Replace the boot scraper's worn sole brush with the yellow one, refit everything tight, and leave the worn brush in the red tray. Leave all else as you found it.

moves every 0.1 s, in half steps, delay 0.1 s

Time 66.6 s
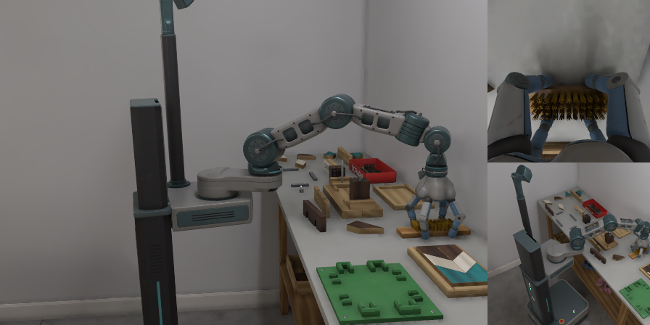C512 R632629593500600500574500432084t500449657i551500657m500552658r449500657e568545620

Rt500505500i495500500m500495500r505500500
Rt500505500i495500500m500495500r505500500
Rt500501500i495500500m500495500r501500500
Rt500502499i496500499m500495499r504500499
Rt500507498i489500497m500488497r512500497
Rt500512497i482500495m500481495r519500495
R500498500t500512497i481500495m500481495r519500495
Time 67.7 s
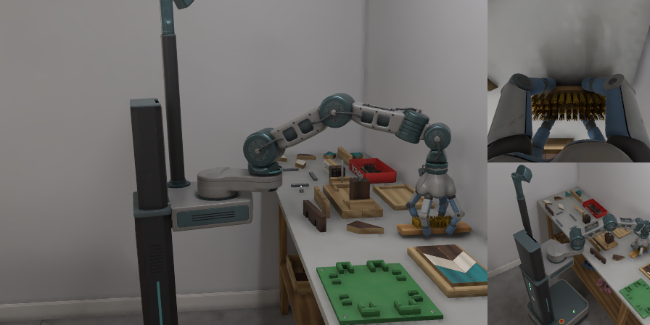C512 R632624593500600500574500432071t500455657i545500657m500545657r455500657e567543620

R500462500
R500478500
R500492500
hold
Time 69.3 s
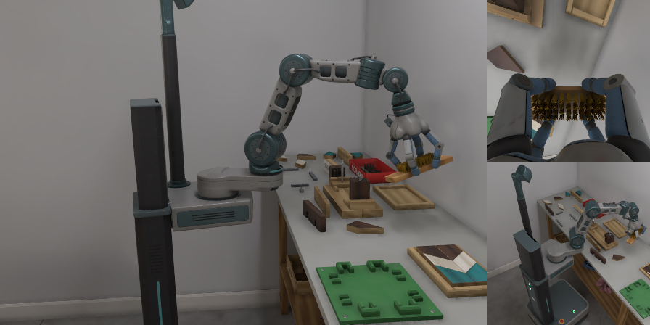C512 R621584609533594491585466460071t500455657i545500657m500545657r455500657e532511640

R426486599477454474500
R427490601478452485500
R429498600480452497500
R429502600484452509500e422510540
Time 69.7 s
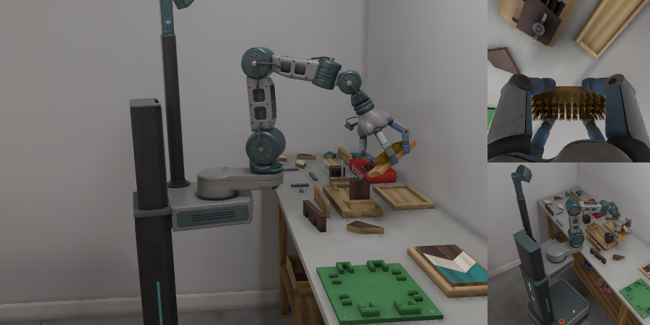C512 R606581630549587491587451498071t500455657i545500657m500545657r455500657e506509653

R429506600486452517500
R429508600487452523500
R432510601488450529500
R432512601489450533500
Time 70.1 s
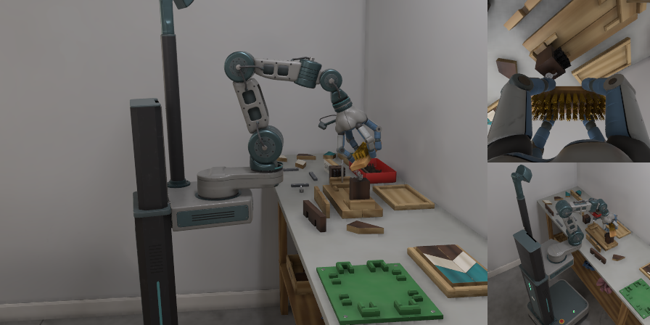C512 R591583652539592498587464534071t500455657i545500657m500545657r455500657e495511658

R434514600490450535500
R434516600493450538500
R440526587504452537500
R452538571516458534500
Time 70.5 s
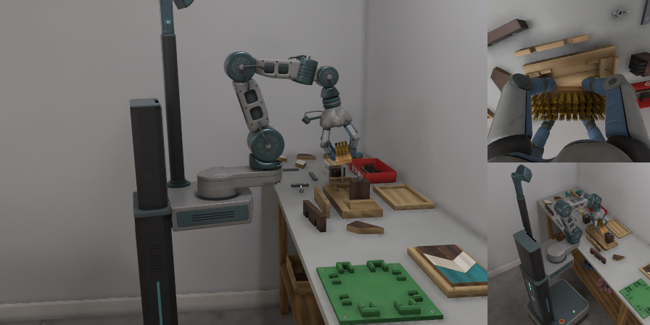C512 R576588674512599505573487568071t500455656i545500657m500545657r455500657e497511659

R470544541526474527500
R484544518529486520500
R493530504525496512500
R496514500515500506500
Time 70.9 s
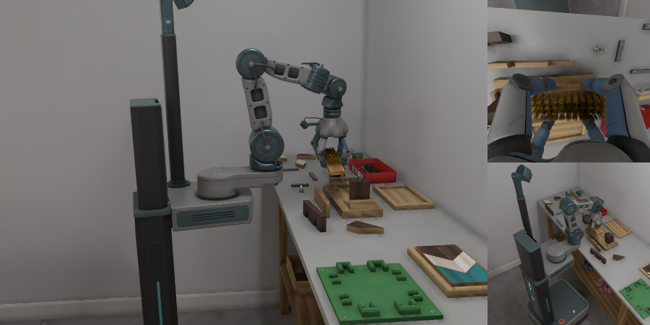C512 R572596679500598522567484572071t500455656i545500657m500545657r455500657e506509657

R497504499506500503500
hold
hold
hold
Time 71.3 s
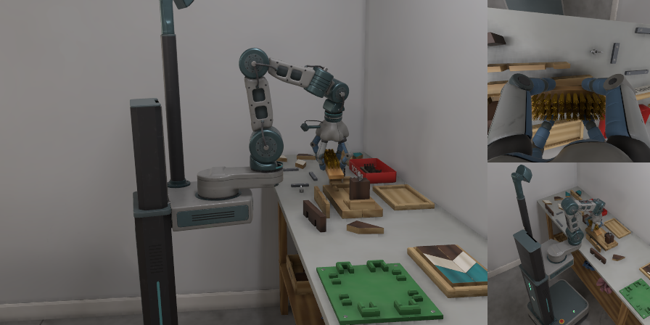C512 R572596679499597524567483572071t500455656i545500657m500545657r455500657e507509656

hold
R505510497503500501500
R510524497504500500500
R515544494507502501500
R518554490510502501500
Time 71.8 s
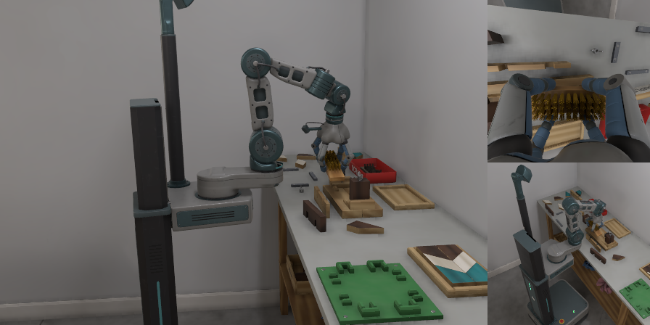C512 R574601678499596527568481571071t500455656i545500657m500545657r455500657e511508655

R514550488
R509536488504500498500
R508520486
R512508480
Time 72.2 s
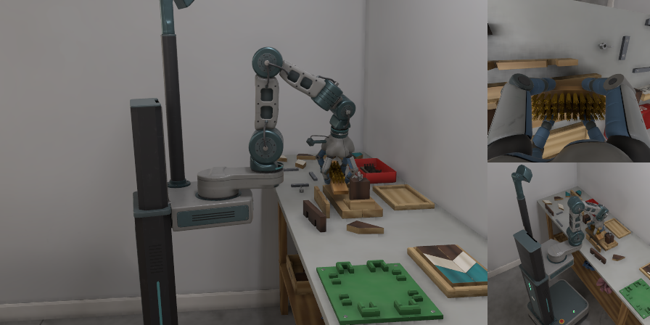C512 R576610676498595531568478570071t500455656i545500657m500545657r455500657e519508653

R518502479
R522500481
R531498490
R537498496
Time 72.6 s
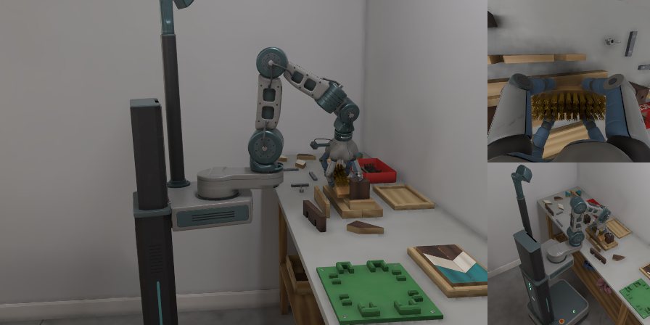C512 R580610672499595531568478570071t500455656i545500657m500545657r455500657e523509651

R538502502
R531504503
R519510501
R506514499
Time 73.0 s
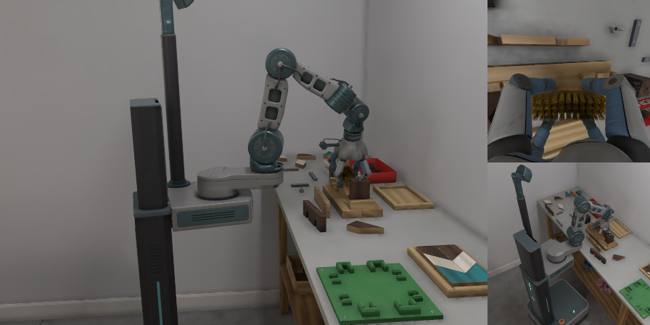C512 R587611673498595531568478570071t500455656i545500657m500545657r455500657e530510651

R500516500
R500516500
R500516500494500501500
R500512500488500499500
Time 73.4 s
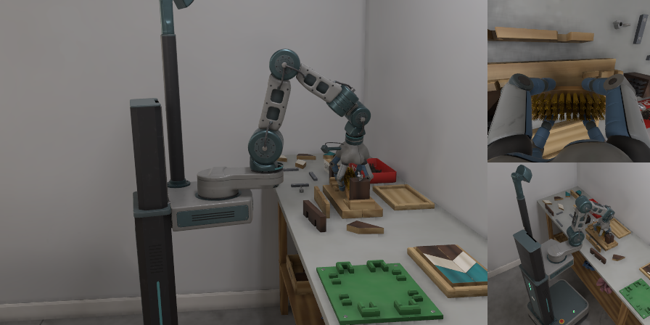C512 R588615672499595530568479570071t500455656i545500657m500545657r455500657e532511651

R500510500486500499500
R499512498486500499500
R500514496484500500500
R500514496482500501500
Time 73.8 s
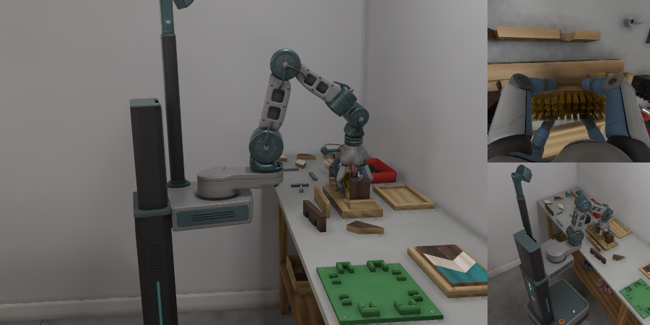C512 R588617672499598520568486572071t500455656i545500657m500545657r455500657e531510655

R500512491486500499500
R501508488488500499500
R499506489490502499500
R500508496491502500500
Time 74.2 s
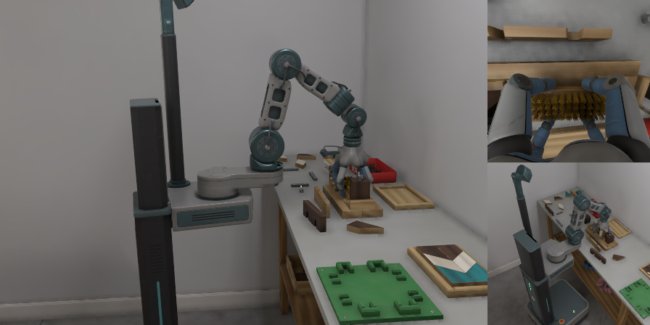C512 R588619670499599510568493573071t500455656i545500657m500545657r455500657e531510658

R499508498491500500500
R500508500491500500500
R499508503490500499500
R499506503491500500500
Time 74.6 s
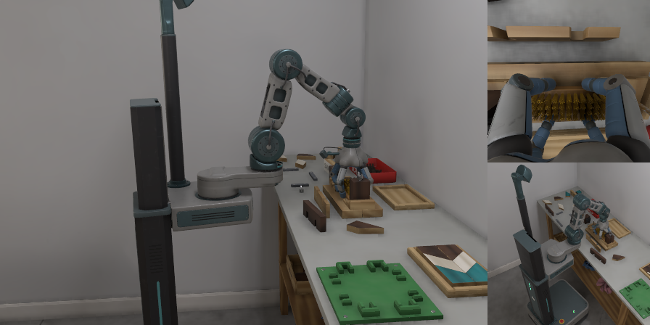C512 R588621670500600503568498574071t500456656i545500657m500545657r455500657e532511661

hold
R500502500498500501500
hold
hold
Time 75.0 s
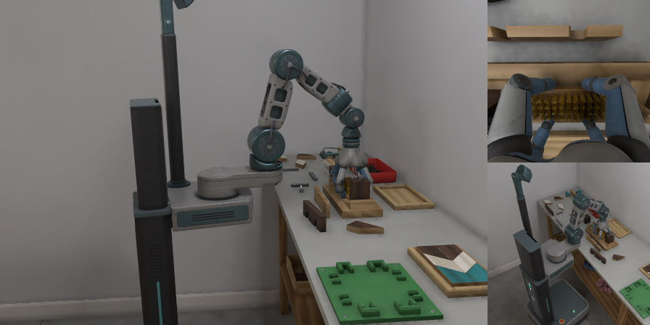C512 R588622670500600500568500574071t500455656i545500657m500545657r455500657e533511662

R500500500t500507499i486499497m499486497r513499497
Rt500502500i495500499m500495499r505500499
R500498500t500499500i501500500m500501500r499500500
R500494500t500497500i503500500m500503500r497500500
R500480500t500496500i504500500m500504500r496500500
R500460500i503500500
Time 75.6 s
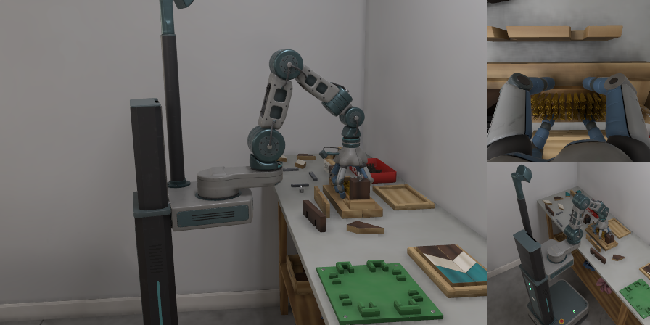C512 R588620670500600500568500574077t500452657i548500657m500548657r452500657e532511662

R500430500i502500500m500502500r498500500
R499408503500502500500t500498500i502500500m500502500r498500500
R499400519500508500500i502500500
R501406540500514500500i502500500
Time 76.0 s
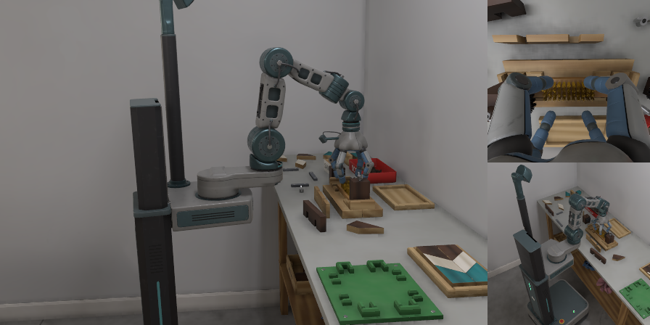C512 R588603671500600500569500572082t500450657i550500657m500550657r450500657e522509661

R503434576500528500500m500501500
R502466608501540502500
R499488628499546503500
R501498632498548501500
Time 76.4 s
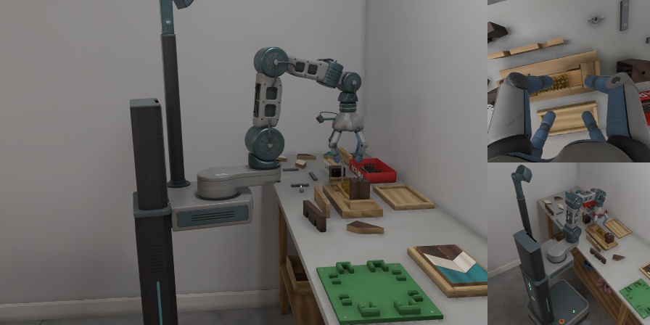C512 R588593695500600499588501548083t500449657i551500657m500551657r449500657e522509670

R501500632500548500500
R500502630502548499500
R501506627502546499500
R499512616502542499500
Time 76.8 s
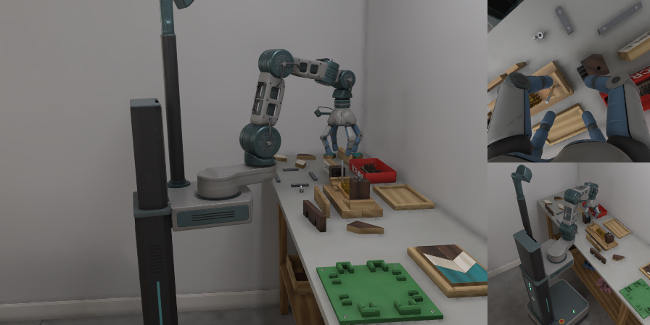C512 R588594719499600499598501519083t500449657i551500657m500551657r449500657e527512686

R500530580502530499500
R501546540502516499500
R502538512502506499500
R501522502502502499500
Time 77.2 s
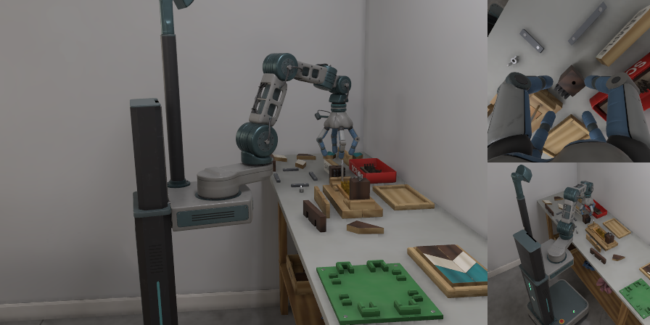C512 R588601731499600499600501504083t500449657i551500657m500551657r449500657e531514694

hold
R499502498
hold
hold
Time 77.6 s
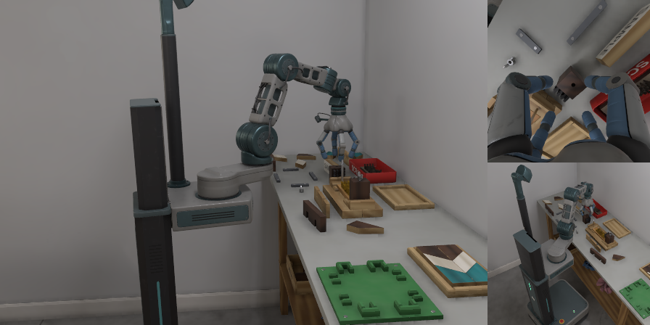C512 R588602731500600500600500504083t500449657i551500657m500551657r449500657e531514693

R500512500
R500528500
R499544498
R499552498
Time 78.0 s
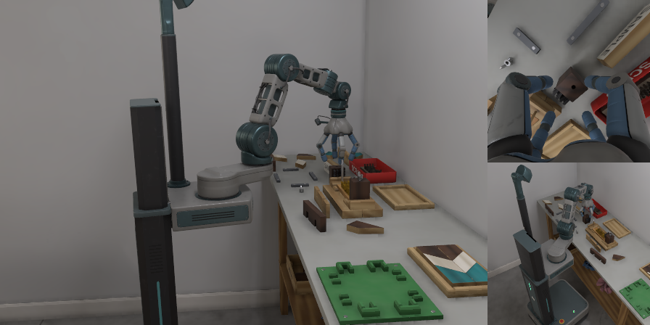C512 R588607731500600500600500504083t500449657i551500657m500551657r449500657e532515694

R499550498
R500542500
R500528500
R500514500
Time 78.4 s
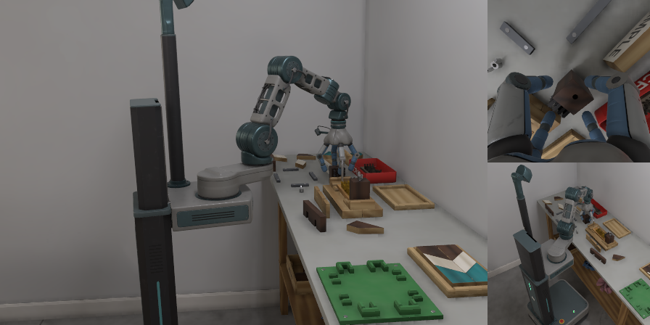C512 R588616730499600500600501504083t500449657i551500657m500551657r449500657e535517696

R500504500
hold
hold
Rt500504500i495500500m500495500r504500500
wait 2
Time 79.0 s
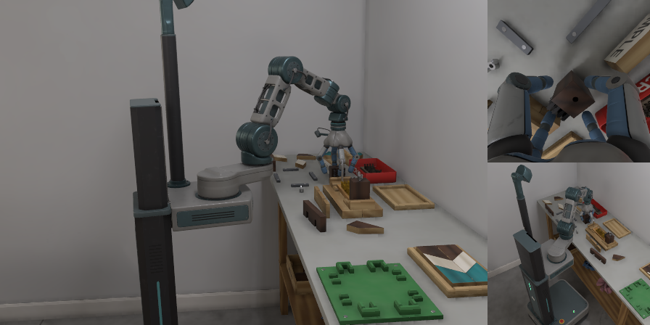C512 R588617731500600500600500504076t500452657i548500657m500547657r452500657e535517696

Rt500504500i495500500m500495500r504500500
Rt500504500i495500500m500495500r504500500
Rr504500500
Rt500504500i499500500m500495500r504500500
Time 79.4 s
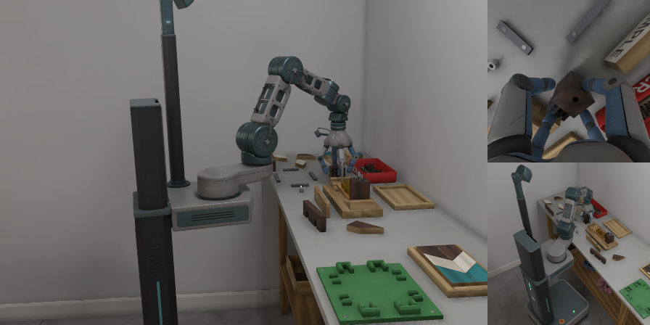C512 R588617731500600500600500504068t500456657i544500657m500543657r455500657e535517696

Ri501500500m500495500r499500500
Rt500504500
Rt500504501m500496500
Rm500496500
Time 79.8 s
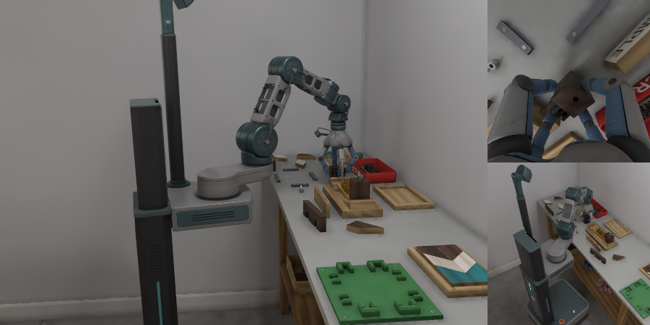C512 R588617731500600500600500504059t500460657i545500657m500538657r455500657e535517696

Rt500504500m500496500
Rt500505500m500496500
Rt500505500m500496500
Rt500501500m500499500
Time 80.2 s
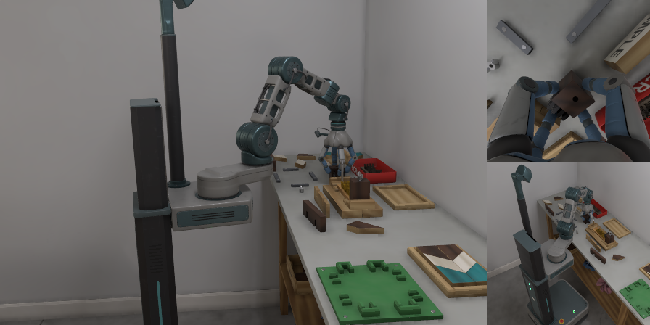C512 R588617731500600500600500504052t500465658i545500657m500535658r454500657e535517696

Rt500503498i493500498m500494498r506500499
Rt500507497i487500497m500488496r512500498
Rt500510496i483500496m500484494r516500496
R500486500i485500496r514500497
R500462500r513500497
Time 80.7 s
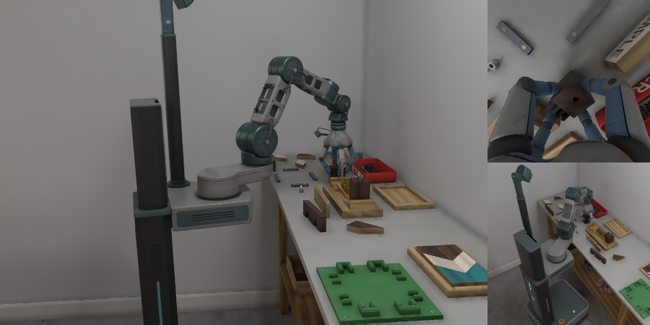C512 R588617730500600500600500504049t500466657i543500657m500534657r457500657e535517696

R500450500
R499454498
R500470500
hold
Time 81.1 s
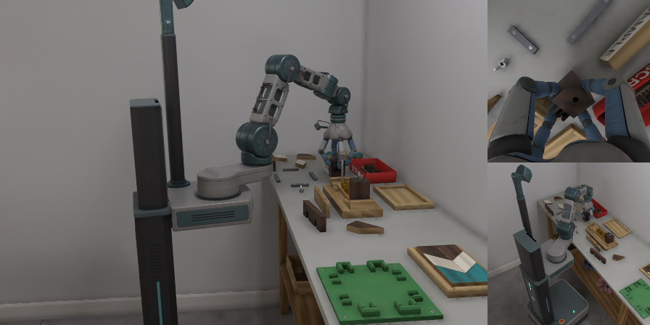C512 R588608730500600500600500504049t500466657i543500657m500534657r457500657e532515694

hold
hold
R500478500
R500452500
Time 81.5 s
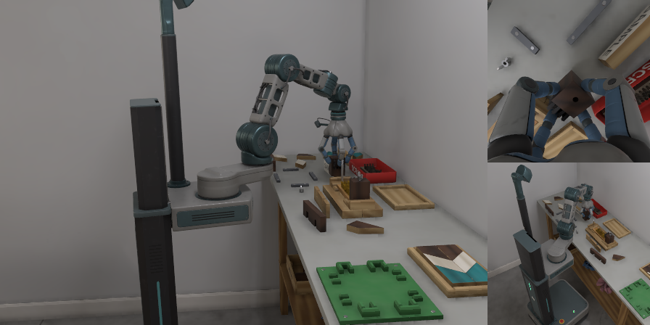C512 R588607731500600500600500504049t500466657i543500657m500534657r457500657e531515694

R500418500
R501396493
R499398464
R498418428
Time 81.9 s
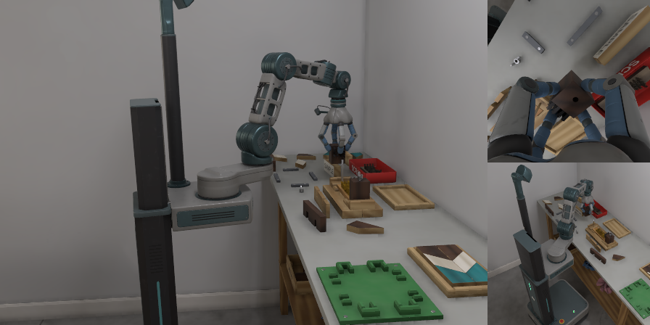C512 R588589730500600500600500504049t500466657i543500657m500534657r457500657e527512690

R497454397
R498484383
R497498386498498501500
R497500399
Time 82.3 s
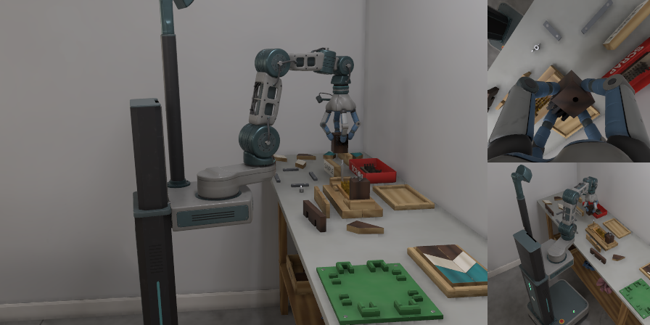C512 R587581708500600500600500504049t500466657i543500657m500534657r457500657e521509677

R497506431
R499512464
R500510487
R501506497
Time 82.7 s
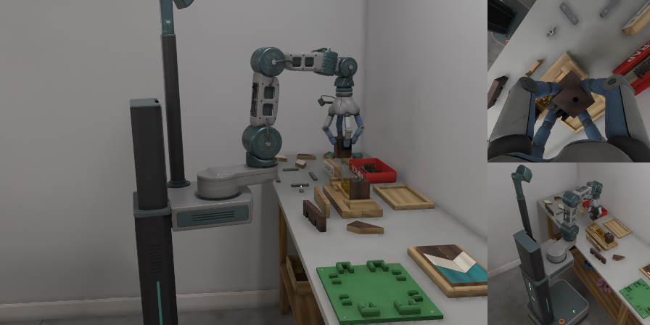C512 R587582695500600500600500505049t500466657i543500657m500534657r457500657e519509673

hold
hold
hold
hold
